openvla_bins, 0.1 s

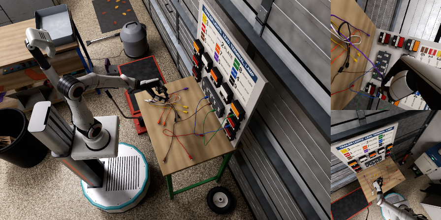R 2 -77 1595, 71 71 0, 66 -65 38, 0, tips 21 51 176, 23 79 178, 9 64 89, -14 61 79, -31 60 72. Base. Camera 1564, -5 -53 -85

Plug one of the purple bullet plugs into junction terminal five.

128 128 128 128 128 128 0 128 128 128 128 128 128 128 128 128 128 128 128 128 128 128 128 128 128
